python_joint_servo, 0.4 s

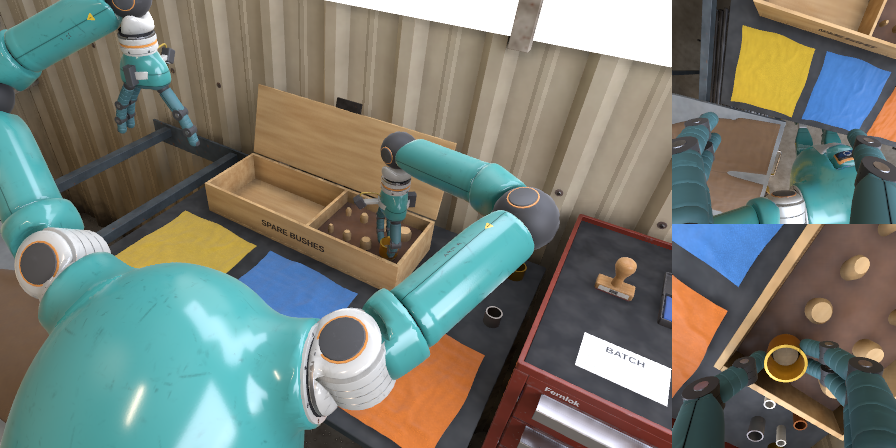R joints 131 67 -94 100 108 -82 29, 529 -173 92, 0 0 -100, 88 47 0, 33, tips 0 -25 146, 12 23 146, -12 26 147. L joints 167 86 -90 105 -46 115 -28, 364 246 361, 0 0 -100, 0 -100 0, 126, tips 0 75 145, 12 -74 147, -12 -74 147. Torso joints 356. Base. Camera -280 -339 789, 74 27 -62, 36 -93 2
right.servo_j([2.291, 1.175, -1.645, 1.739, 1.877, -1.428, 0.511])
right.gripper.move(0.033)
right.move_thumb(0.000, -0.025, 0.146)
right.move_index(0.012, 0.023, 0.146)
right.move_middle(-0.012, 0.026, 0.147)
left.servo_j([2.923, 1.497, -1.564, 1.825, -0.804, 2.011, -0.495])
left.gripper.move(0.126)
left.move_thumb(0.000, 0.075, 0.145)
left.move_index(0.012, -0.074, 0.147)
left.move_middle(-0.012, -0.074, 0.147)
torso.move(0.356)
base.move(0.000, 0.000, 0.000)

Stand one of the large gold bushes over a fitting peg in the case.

right.servo_j([2.274, 1.173, -1.648, 1.746, 1.863, -1.412, 0.516])
right.gripper.move(0.018)
right.move_thumb(0.000, -0.012, 0.142)
right.move_index(0.012, 0.014, 0.144)
right.move_middle(-0.012, 0.014, 0.143)
